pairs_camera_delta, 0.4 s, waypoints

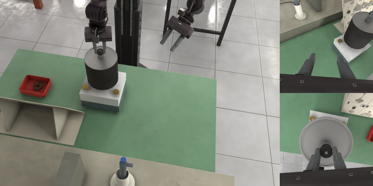R -177 -190 1281, -4 60 80, -99 5 -9, 27. L 124 -213 1286, -56 80 20, -69 -59 41, 51. Base. Camera 2025, 4 -60 -80

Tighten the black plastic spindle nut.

R: position x=-1 y=+1 z=+0 rotation rx=-2.3 ry=+29.7 rz=+40.6 grip=-11 | L: position x=+0 y=+0 z=+0 rotation rx=+0.0 ry=+0.1 rz=-0.1 | base forward=+0 left=+0 turn_left=+0.0
